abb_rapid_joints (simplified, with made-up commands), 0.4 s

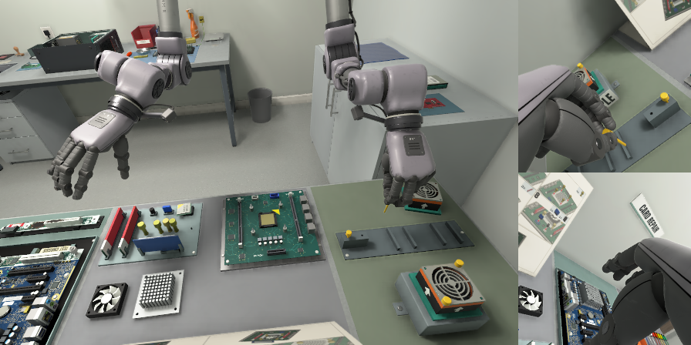R joints 11 3 104 157 57 -165, 608 -248 203, 37 -29 -88, 88 -21 43, 96, tips 15 -12 123, 26 105 124, 5 106 125, -16 106 122, -40 102 103. L joints 12 8 93 5 -67 5, 556 328 117, 2 0 -100, -100 -8 -2, 2, tips 15 -40 123, 21 -57 124, 5 -57 124, -12 -42 56, -28 -39 51. Torso joints 578. Base. Camera 960 118 536, -75 -11 -65, -8 99 -7
T_ROB_R: MoveAbsJ [11.5,3.2,104.4,157.4,57.4,-164.8], v10, fine, tool0;
T_ROB_R: g_MoveTo 96.0;
T_ROB_R: Set_thumb [15.0,-12.0,123.1];
T_ROB_R: Set_index [25.9,105.4,124.4];
T_ROB_R: Set_middle [5.0,106.3,125.3];
T_ROB_R: Set_ring [-16.1,106.2,121.7];
T_ROB_R: Set_little [-39.7,102.0,103.2];
T_ROB_L: MoveAbsJ [12.1,8.0,93.2,5.0,-67.3,5.1], v10, fine, tool0;
T_ROB_L: g_MoveTo 2.0;
T_ROB_L: Set_thumb [15.4,-40.0,122.9];
T_ROB_L: Set_index [21.3,-56.6,124.2];
T_ROB_L: Set_middle [5.0,-57.5,124.5];
T_ROB_L: Set_ring [-11.7,-42.2,56.4];
T_ROB_L: Set_little [-27.6,-39.4,51.2];
Set_torso [578.5];
Set_base [0.0,0.0,0.0];

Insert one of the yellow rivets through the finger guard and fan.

T_ROB_R: MoveAbsJ [11.5,3.2,104.3,157.2,57.3,-164.8], v10, fine, tool0;
T_ROB_L: MoveAbsJ [0.0,24.3,102.1,18.7,-61.9,10.6], v300, fine, tool0;
T_ROB_L: g_MoveTo 0.0;
T_ROB_L: Set_thumb [16.4,-52.8,118.0];
T_ROB_L: Set_index [21.4,-52.1,123.0];
T_ROB_L: Set_middle [5.0,-51.1,121.6];
T_ROB_L: Set_ring [-11.6,-42.3,56.3];
T_ROB_L: Set_little [-27.3,-39.5,51.1];
Set_base [0.0,0.1,0.0];
